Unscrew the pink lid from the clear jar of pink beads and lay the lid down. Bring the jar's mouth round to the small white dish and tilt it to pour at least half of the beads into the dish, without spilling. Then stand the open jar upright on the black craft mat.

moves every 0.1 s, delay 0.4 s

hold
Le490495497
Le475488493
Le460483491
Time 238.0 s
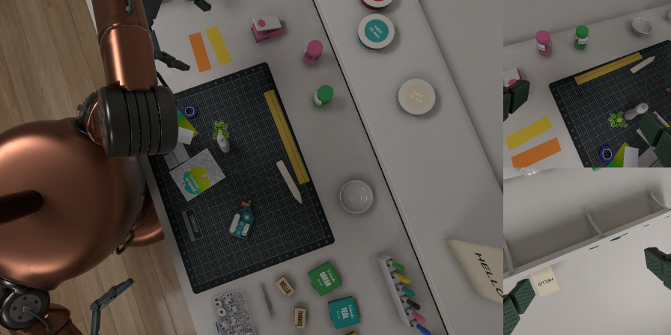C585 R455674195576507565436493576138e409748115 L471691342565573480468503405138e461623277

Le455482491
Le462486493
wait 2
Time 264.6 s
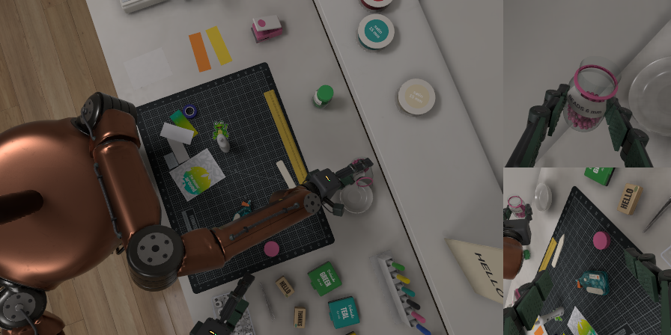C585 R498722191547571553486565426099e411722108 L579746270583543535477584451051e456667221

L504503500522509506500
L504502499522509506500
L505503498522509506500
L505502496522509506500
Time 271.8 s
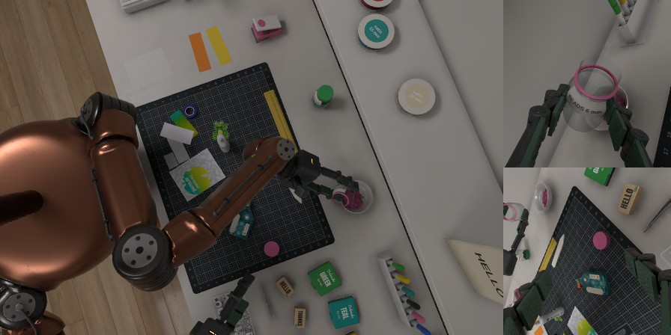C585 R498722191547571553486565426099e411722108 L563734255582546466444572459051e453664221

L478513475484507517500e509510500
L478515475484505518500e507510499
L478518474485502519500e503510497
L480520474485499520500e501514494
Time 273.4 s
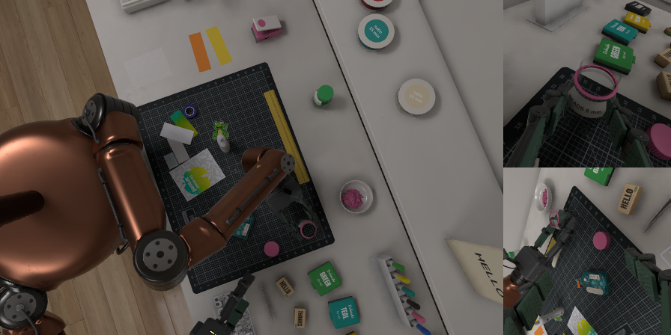C585 R498722190547571553486565426099e411722108 L541757229551554433420500440051e457675219

L500500500500500500529
hold
hold
hold
hold
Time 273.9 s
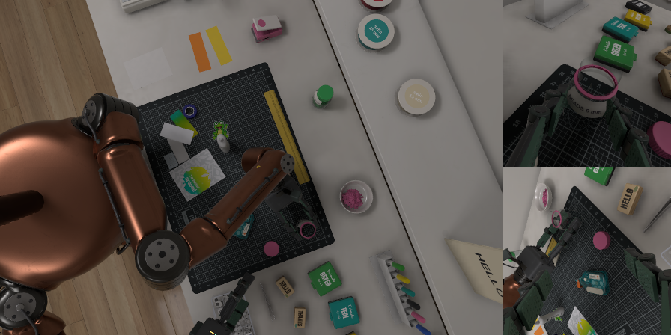C585 R497722191547571553486565426099e411722108 L541758229551554432420500440051e458676218

hold
hold
hold
L496495505500500500506
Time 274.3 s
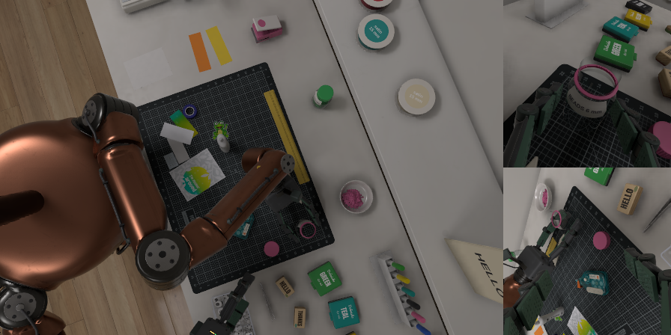C585 R498722191547571553486565426099e411722108 L541758229551554432420500440073e458676218

L489488514
L482475524500500500514
L477462531
L475451533500500500510
L476444531
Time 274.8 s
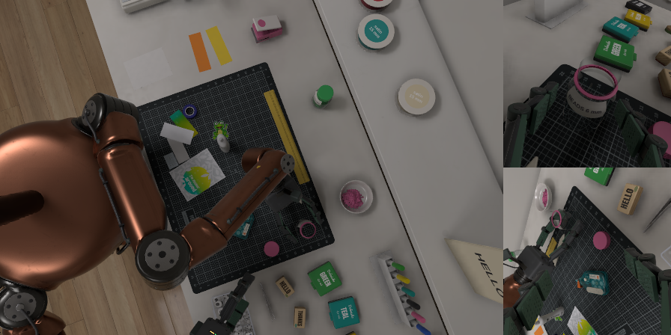C585 R498722191547571553486565426099e411722108 L540758229551554432420500440080e458676218

L479445526499500500507
L484452520
L490466513
L495480507500501500500
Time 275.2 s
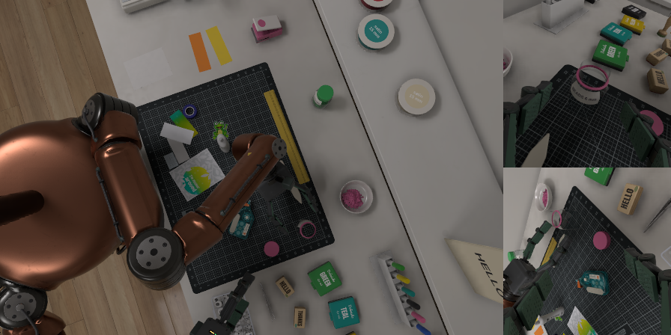C585 R498722191547571553486565426099e411722108 L534748238551554433420500440097e456669220

hold
hold
hold
hold
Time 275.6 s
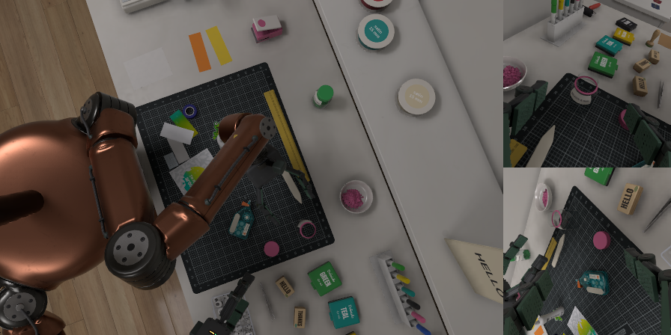C585 R497722191547571553486565426099e411722108 L528732245551553433420500439104e452659223

hold
L500500500
hold
hold
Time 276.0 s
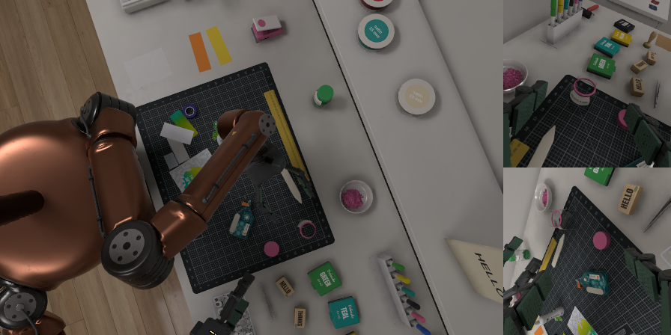C585 R498722191547571553486565426099e411722108 L528730246551553432420500440104e451658224

hold
hold
hold
hold
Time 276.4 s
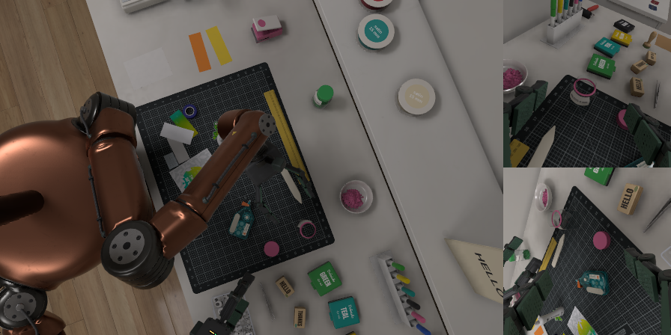C585 R498722191547571553486565426099e411722108 L528730246551553432420500440104e451658224

hold
hold
hold
hold
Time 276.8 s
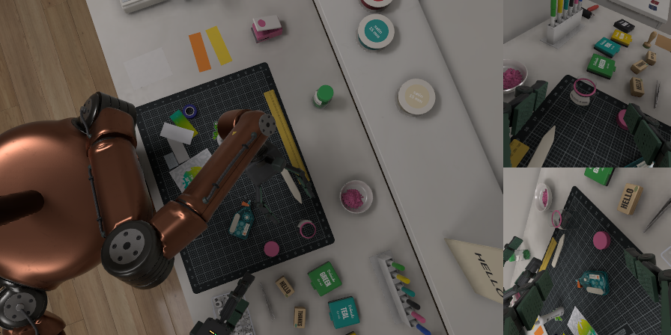C585 R498722191547571553486565426099e411722108 L528730246551553432420500440104e451658224

done
